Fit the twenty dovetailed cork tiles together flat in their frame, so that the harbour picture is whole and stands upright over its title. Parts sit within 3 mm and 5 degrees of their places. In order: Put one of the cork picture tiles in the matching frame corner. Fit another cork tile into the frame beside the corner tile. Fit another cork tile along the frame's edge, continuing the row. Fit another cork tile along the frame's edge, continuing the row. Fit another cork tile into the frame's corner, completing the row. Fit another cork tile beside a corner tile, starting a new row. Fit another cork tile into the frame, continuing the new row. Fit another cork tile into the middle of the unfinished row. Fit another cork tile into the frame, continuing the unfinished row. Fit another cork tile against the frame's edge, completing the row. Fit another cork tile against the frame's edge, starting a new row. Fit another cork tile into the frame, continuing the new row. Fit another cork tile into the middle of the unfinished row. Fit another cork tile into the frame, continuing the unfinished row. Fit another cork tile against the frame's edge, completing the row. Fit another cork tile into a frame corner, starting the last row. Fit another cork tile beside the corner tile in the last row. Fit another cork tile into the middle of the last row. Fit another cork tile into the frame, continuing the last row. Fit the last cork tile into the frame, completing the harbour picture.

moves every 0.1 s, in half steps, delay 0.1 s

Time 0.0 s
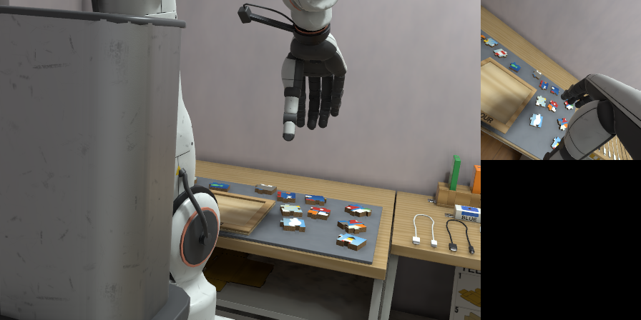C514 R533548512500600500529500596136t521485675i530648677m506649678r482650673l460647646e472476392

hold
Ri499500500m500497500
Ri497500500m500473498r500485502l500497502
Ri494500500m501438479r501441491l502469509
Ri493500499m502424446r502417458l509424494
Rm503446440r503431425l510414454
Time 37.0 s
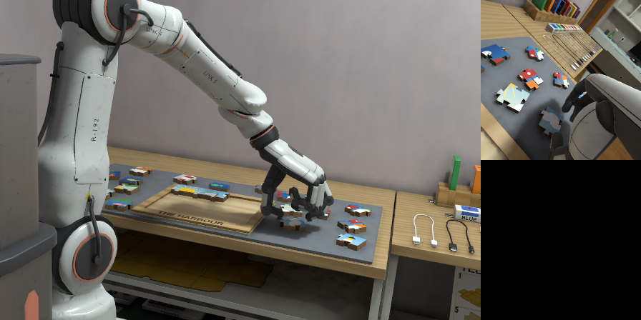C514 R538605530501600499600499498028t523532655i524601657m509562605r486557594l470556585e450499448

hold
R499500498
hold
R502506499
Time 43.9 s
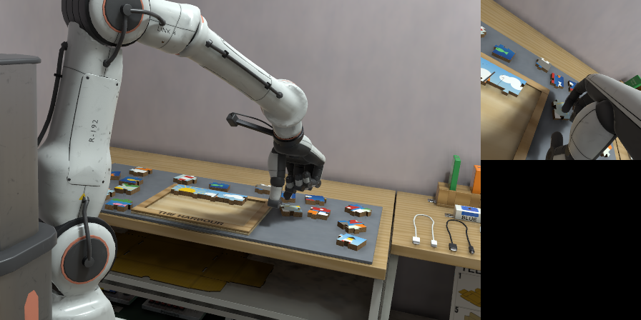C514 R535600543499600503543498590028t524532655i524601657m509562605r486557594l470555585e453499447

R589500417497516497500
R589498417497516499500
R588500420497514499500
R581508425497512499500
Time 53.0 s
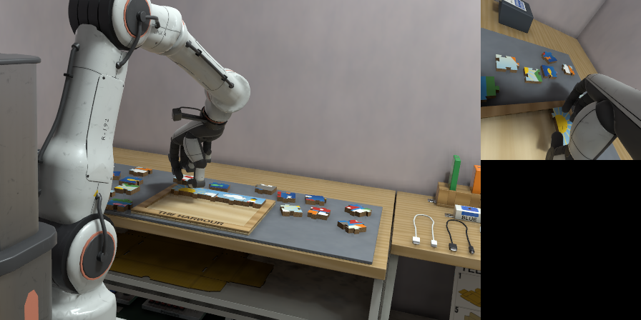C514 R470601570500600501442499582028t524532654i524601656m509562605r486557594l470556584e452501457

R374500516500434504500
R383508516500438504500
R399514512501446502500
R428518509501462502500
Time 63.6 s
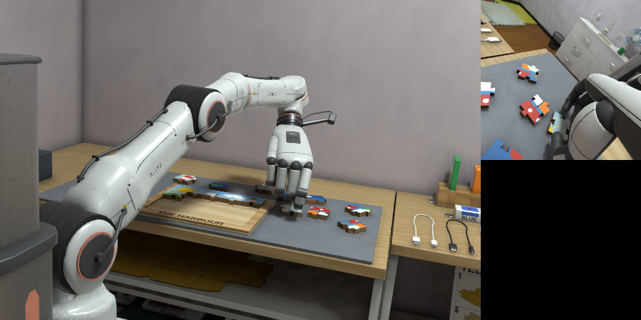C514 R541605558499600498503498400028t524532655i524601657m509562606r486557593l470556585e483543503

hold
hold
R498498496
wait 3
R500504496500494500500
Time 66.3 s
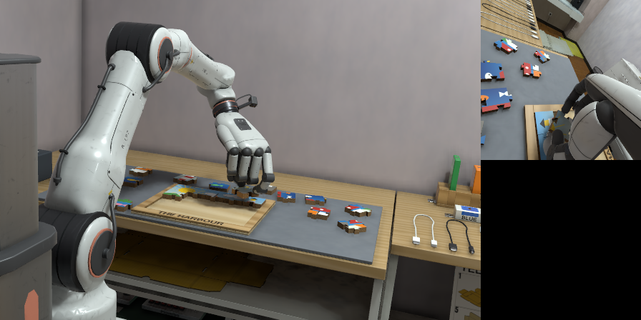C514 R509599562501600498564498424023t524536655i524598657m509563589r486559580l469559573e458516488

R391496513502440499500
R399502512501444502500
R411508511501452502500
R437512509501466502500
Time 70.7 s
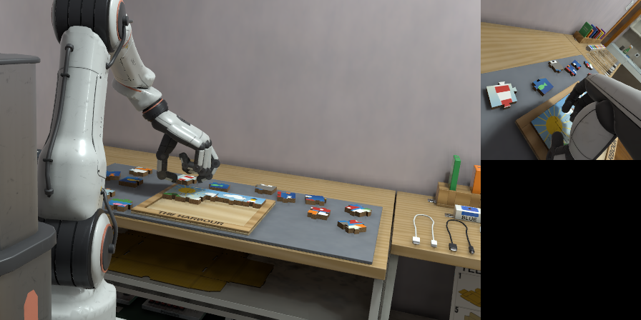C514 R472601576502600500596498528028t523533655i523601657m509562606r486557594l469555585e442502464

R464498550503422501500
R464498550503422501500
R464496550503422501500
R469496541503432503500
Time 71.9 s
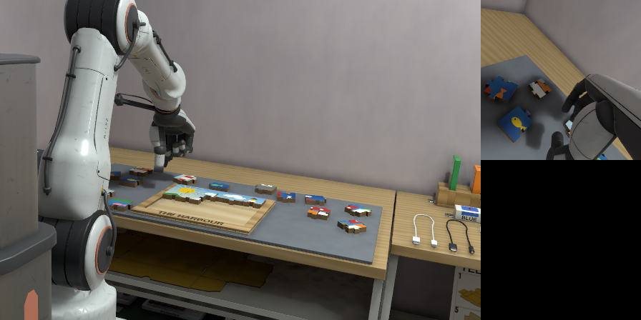C514 R454601601501600500496500600028t523533655i524601657m509562606r486557594l469555585e447504470

R477498529503454503500
R475498532502448504500
R474498537500442504500
R472498542500436504500
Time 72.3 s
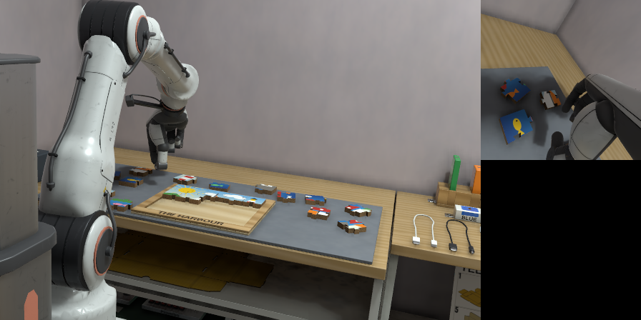C514 R448601609501600501458500591028t523533655i524601657m509562606r486557594l469555585e450510481

R470498543502434504500
R469500541501434502500
R474504537501442502500
R478508531500450504500
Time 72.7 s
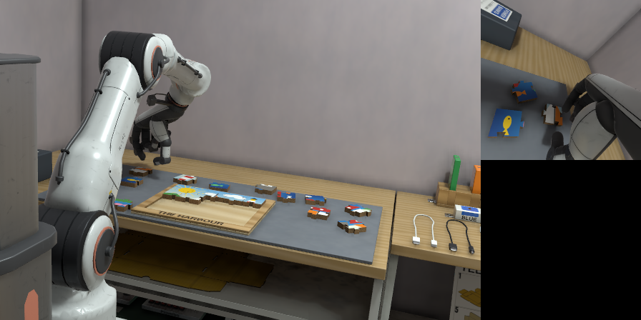C514 R443601617501600501424500565028t523533655i524601657m509562606r486557594l469555585e453520495

R480512526500458504500
R484518520499468503500
R489516511498480501500
R497508503
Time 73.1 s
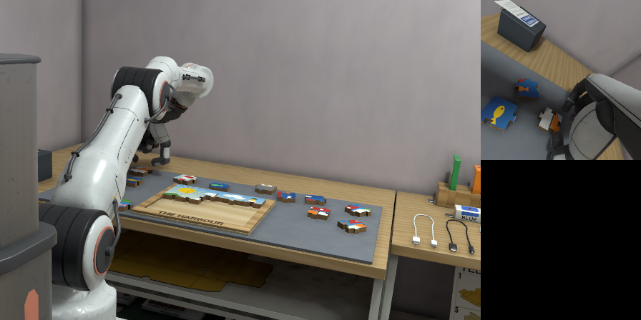C514 R438605623499600501408499540028t523533655i524601657m509562606r486557594l469555585e455540511

R499500498501498502500
hold
hold
R502506499
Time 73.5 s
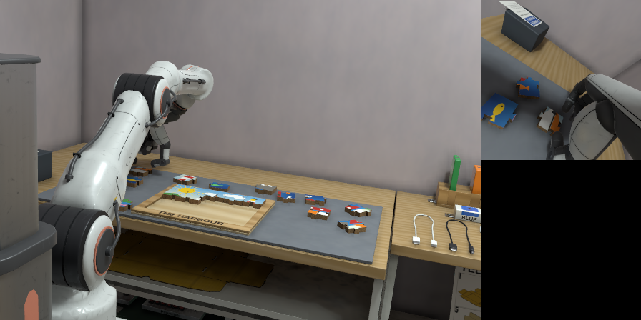C514 R438605623499600501408499539028t523533655i524601657m509562606r486557594l469555585e455540512

R502512499
R500514500
R499510498t501505500i500498500
Rt501510500i500492500
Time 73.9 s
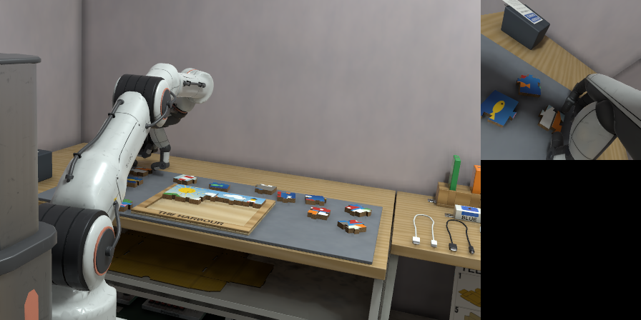C514 R438608623499600501408499539028t523533655i524601657m509562606r486557594l469555585e455541512

R501500497t501511500i501489500
Rt500499499i500499499
Rt500504496i501494496m500500498r500500498l501501498
Rt501510495i502490494m500499495r500500496l501501496
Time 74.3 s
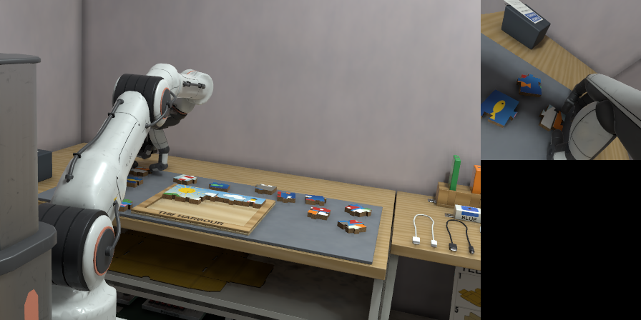C514 R438608623499600501408498539023t524536655i524598657m509562605r486557593l470555584e455541512

R501494497t501514495i502487495r500500496
R501480497m500500495r500500496l501501496
R503466497t501515495i502486495m500500495r500500496l501501496
R512460486500508500500r500500496
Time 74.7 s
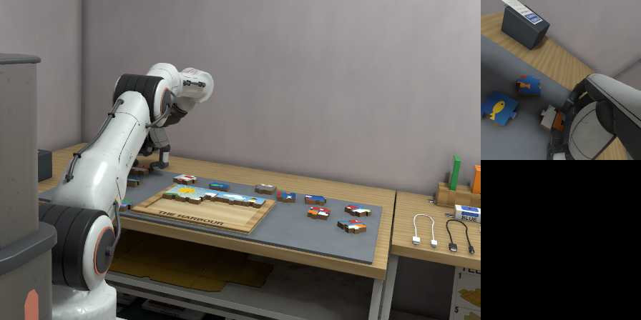C514 R438605623499600501408498539023t524536655i524598657m509562598r486557588l470557579e455540512

R522464474500516500500m500500496r500501496l500501497
R532472458500526500500m500500496r499501496l500501497
R542484450500532500500
R548492443500536500500m500500496r499501496l500501497
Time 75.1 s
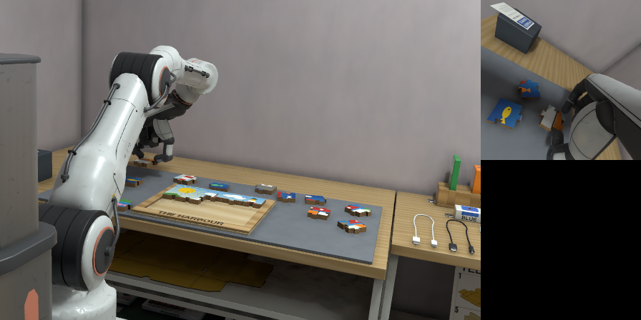C514 R445599615499600501417498555022t524536655i524598657m509562593r486558583l470558575e456525500

R555496434498540501500
R561496427498544501500m500501497r500502498l500501498
R568498419500550500500
R575500410500558500500m500502498r500502499
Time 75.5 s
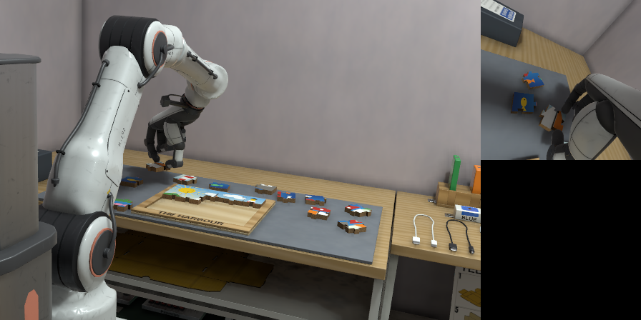C514 R456599603498600501436498577023t524536655i524598657m509562590r486559580l469559573e456513485

R579498404498562501500
R580498401497562499500
R582500401497562499500
R582500401497562499500
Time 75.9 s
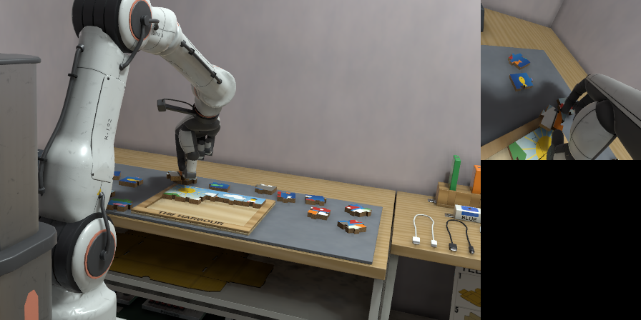C514 R476599579497600502483497599024t524536655i524598657m509564589r486561580l469559572e451500456

R578502407497558499500
R572506413497554499500
R558512432495544498500
R541516453495530498500
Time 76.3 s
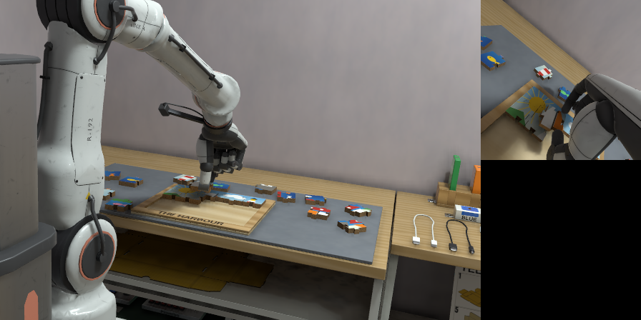C514 R491600562496600504524497597024t524536655i524598657m509564589r486561580l469559572e445498442

R522512474497516497500
R509506490
hold
hold
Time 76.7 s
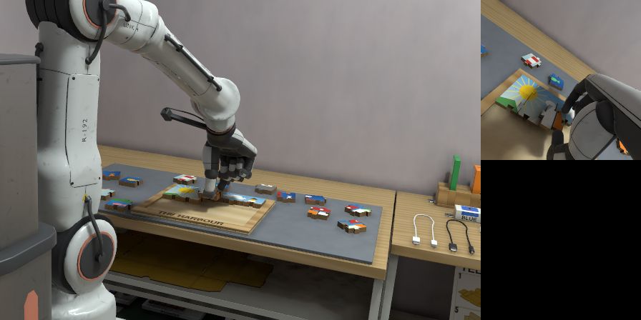C514 R494602558497600503531498595024t524536655i524598657m509564589r486561580l469559572e444498440

hold
hold
hold
hold
hold
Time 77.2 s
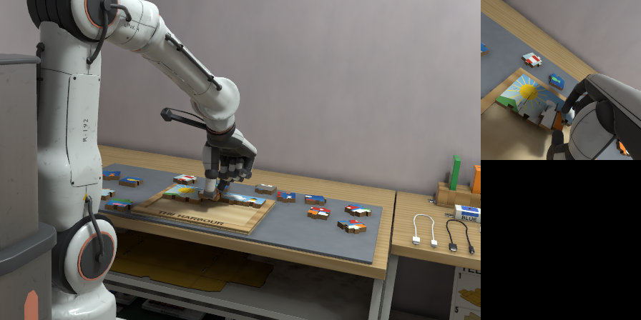C514 R494602558498600502531498595024t524536655i524598657m509564589r486561580l469559572e444498440

R500504500499502498500
R501508502
R501508502
R502504499
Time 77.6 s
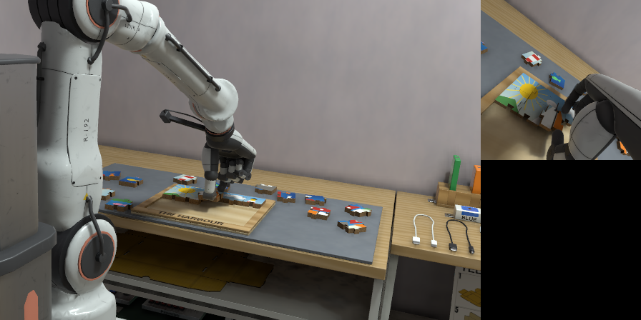C514 R494603559499600502531499595024t524536655i524598657m509564589r486561580l469559572e444498441

R502504499
R500504500
R499504498
hold
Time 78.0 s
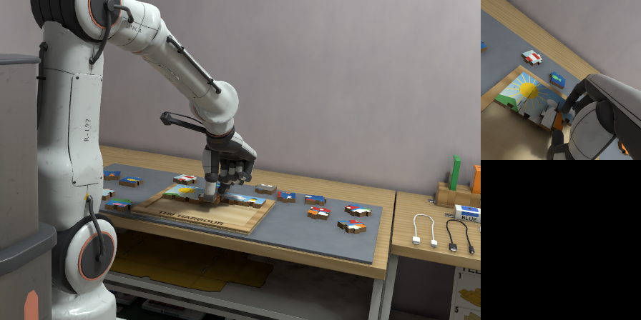C514 R494605559499600502531499595024t524536655i524598657m509564589r486561580l469559572e445498441

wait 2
R500502500
R500506500501500502500t501511497i502489496
Rt500504499i500496499
R502502499503500501500t500499500i500501500
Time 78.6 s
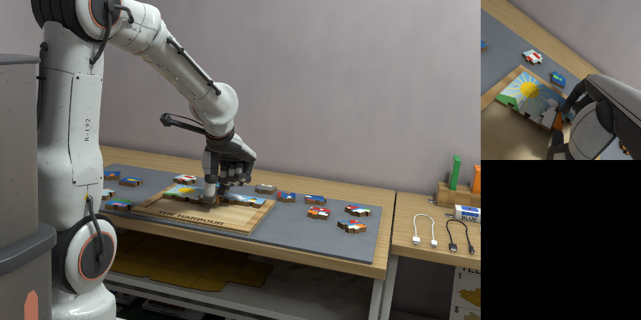C514 R494606559498600502531499595024t524536655i524598657m509564589r486561580l469559572e445498442

Rt500498500
R501498497500500500500t500497500i500503500
R499498498t500497500m500499504r500499502l500499502
Rm500499508r500498506l500500504
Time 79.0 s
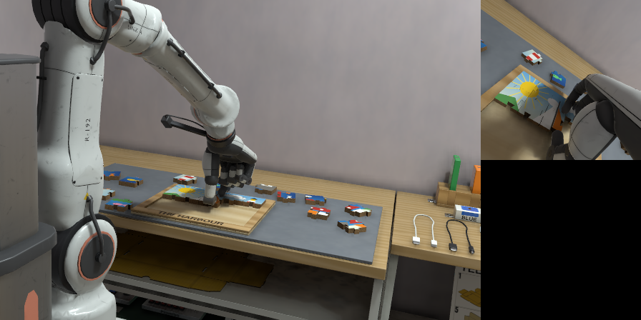C514 R494606559498600503531498595027t524534655i524600657m509564589r486561580l469559572e445498442

Rm500499508r500498505l500498506
R500496500m500500509r500498509l502496506
R499486498m500500508l501497506
R497476499500502500500m500499507r500499506l501499505
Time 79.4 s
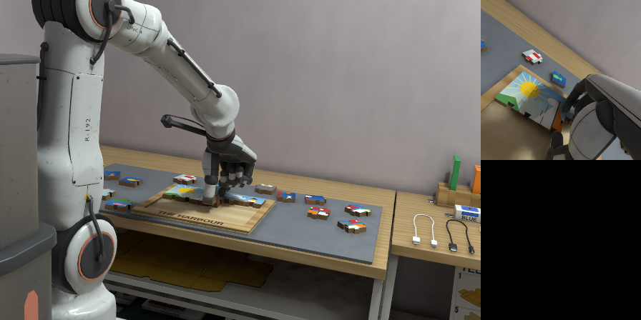C514 R494606559498600503531498595028t524533655i524601657m509563598r486558587l469557579e445498442

R484476498500510500500
R469484498500518500500r500500502l501500502
R460490497500524500500
R458494498499526498500r500500501
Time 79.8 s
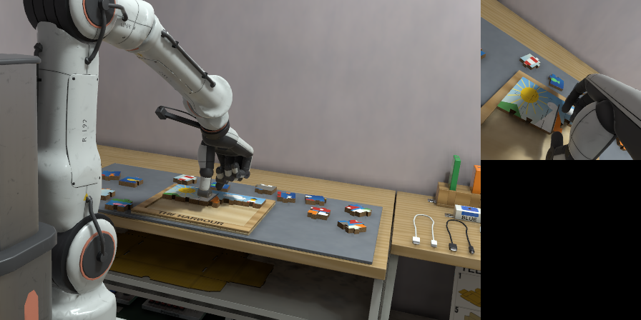C514 R490601559498600503540498592028t524532655i524601657m509562605r486557593l470555584e442498437

R459498500499524498500
R459498500498524501500
R456498499498526501500
R448498500500532500500
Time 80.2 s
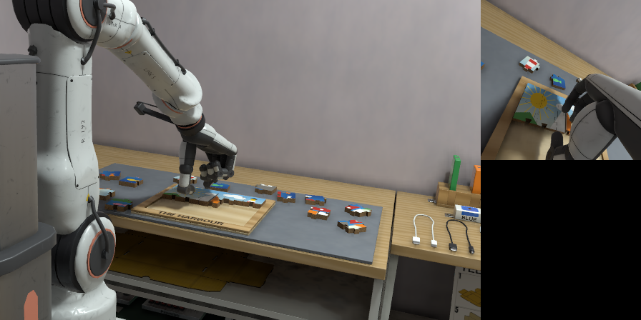C514 R481601558499600503557498582028t524532655i524601657m509562605r486557594l470555584e441498434

R442498501500536500500
R437498500500538500500
R433500500497540499500
R415500499498552501500
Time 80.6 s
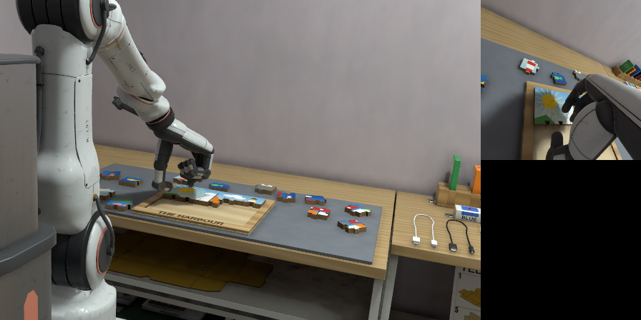C514 R468600558500600504577497564028t524533655i524601657m509562605r486557594l470555584e442498436

R396502500496562502500
R383502501496568502500
R379504501494570502500
R380508498495568504500
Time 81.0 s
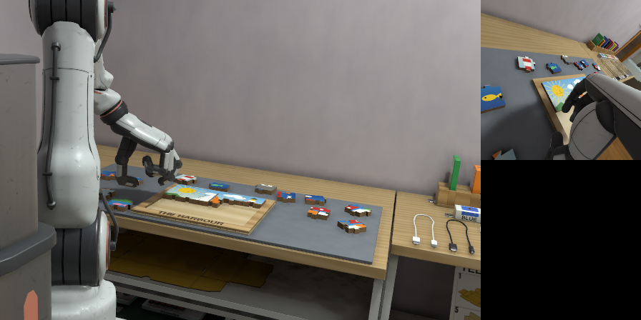C514 R445600558503600503598497522028t524533655i524601657m509562605r486557594l470555584e437500454

R391514498493564505500
R414520497493550505500
R443524498495534504500
R471518497498518505500
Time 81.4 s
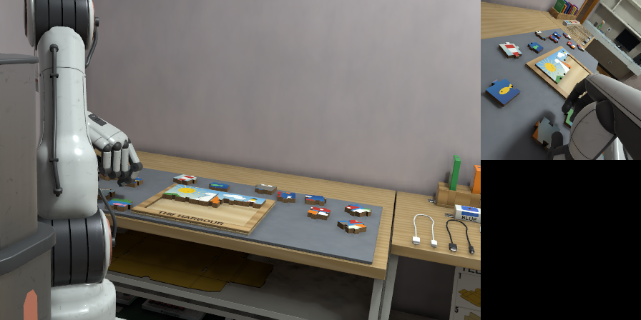C514 R425603558504600500598496480028t524533655i524601657m509562605r486557594l470555584e428506471

hold
hold
R502500499
hold
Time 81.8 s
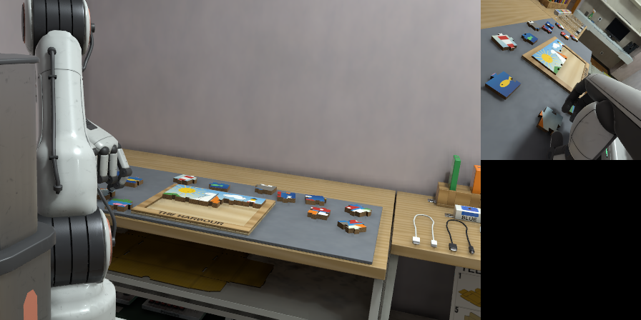C514 R422605558502600500597498475028t524533655i524601657m509562605r486557594l470555584e427507472

R501504497
R503510497
R503514497
R502514499498498501500t500503500
